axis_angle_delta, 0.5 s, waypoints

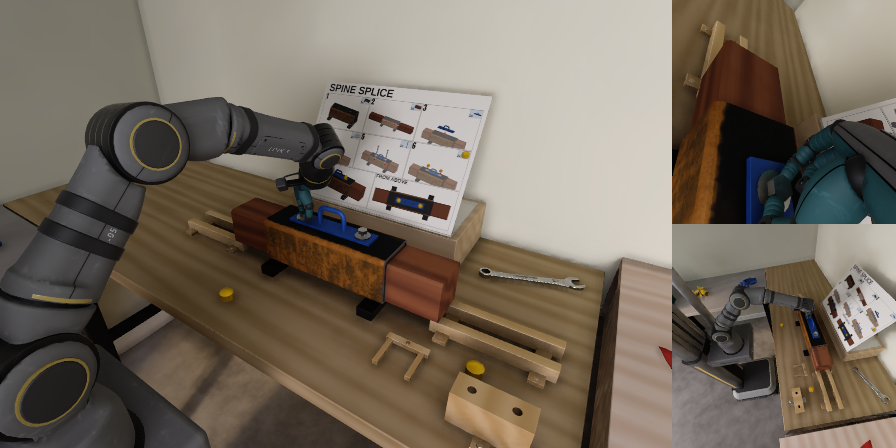R 597 71 951, 0 0 -100, 59 81 0, 8, tips 14 24 91, 15 52 92, 6 37 62. Base. Camera 18 -418 1348, 72 50 -48, 57 -82 -2

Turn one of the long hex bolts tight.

position: 0.0 -0.1 0.3; rotation: 0.00 0.00 -1.00 49.5; gripper: 0.0; thumb: 0.1 0.8 -0.3; index: 0.1 -0.8 -0.4; middle: 0.0 0.0 -0.5
base: 0.0 0.0 0.0
